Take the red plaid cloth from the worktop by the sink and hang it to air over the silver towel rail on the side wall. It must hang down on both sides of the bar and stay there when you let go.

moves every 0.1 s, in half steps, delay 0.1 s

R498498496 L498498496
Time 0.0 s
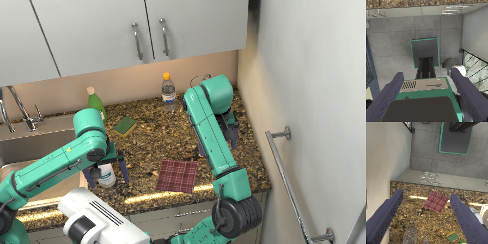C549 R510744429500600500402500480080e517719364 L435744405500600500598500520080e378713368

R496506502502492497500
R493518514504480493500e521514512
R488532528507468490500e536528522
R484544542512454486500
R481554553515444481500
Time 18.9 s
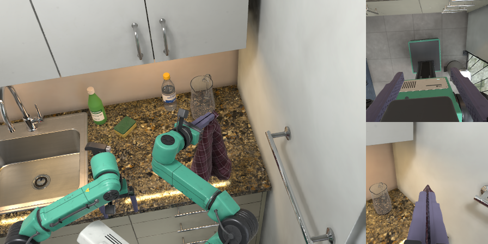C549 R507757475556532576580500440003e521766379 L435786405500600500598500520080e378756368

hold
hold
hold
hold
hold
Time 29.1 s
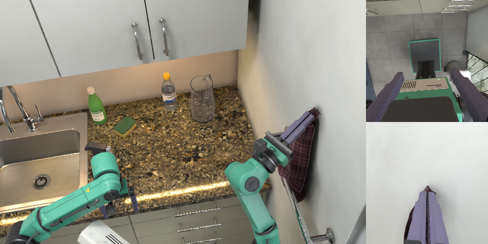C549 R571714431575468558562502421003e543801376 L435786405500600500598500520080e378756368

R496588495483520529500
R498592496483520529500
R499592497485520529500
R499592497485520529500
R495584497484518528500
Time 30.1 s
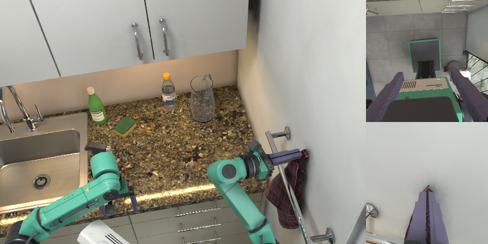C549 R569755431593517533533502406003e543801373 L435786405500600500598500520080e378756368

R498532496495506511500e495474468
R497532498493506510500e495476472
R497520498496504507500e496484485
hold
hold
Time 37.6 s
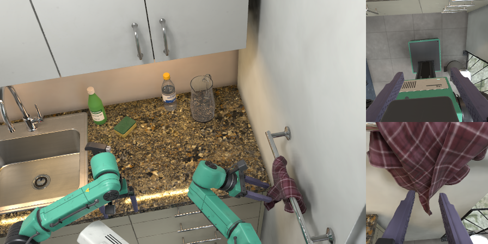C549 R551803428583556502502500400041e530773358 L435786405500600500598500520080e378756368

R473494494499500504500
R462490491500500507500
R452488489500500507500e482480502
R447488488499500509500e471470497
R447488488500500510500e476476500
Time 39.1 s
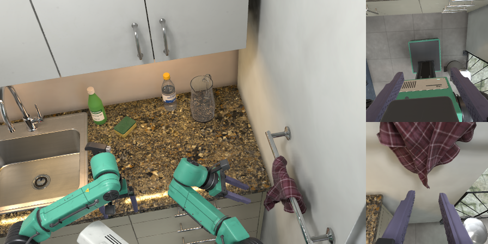C549 R534800425577564502503500400041e524767359 L435786405500600500598500520080e378756368

hold
hold
hold
hold
hold
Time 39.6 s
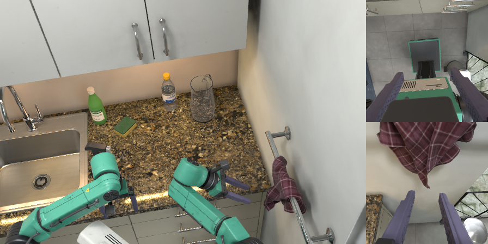C549 R534800425577564502503500400041e524767359 L435786405500600500598500520080e378756368

hold
hold
hold
hold
hold
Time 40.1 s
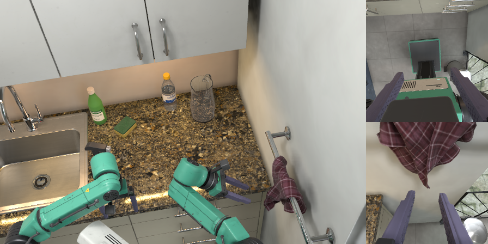C549 R534800425577564502503500400041e524767359 L435786405500600500598500520080e378756368

done
